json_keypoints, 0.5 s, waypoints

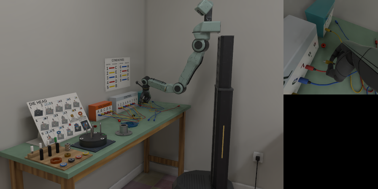R 619 -260 47, 40 17 -90, -41 -85 -34, 1, tips 21 40 129, 25 66 131, 8 54 76, -13 52 67. Base. Camera 202 2208 586, 16 -97 -18, -99 -16 0
{"arm": {"points": [570.1, -279.6, 155.4, 622.7, -250.9, 50.9, 614.3, -268.5, 43.9], "thumb": [21.5, 40.2, 128.9], "index": [24.9, 66.1, 130.6], "middle": [8.4, 54.0, 76.1], "ring": [-13.3, 52.1, 67.2]}, "base": [0.0, 0.0, 0.000]}

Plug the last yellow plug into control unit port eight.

{"arm": {"points": [605.7, -291.9, 149.4, 659.8, -266.2, 44.8, 650.5, -283.1, 37.9], "thumb": [22.7, 49.9, 124.6], "index": [26.5, 57.3, 125.8], "middle": [8.4, 54.0, 76.0], "ring": [-13.3, 52.2, 67.2]}}
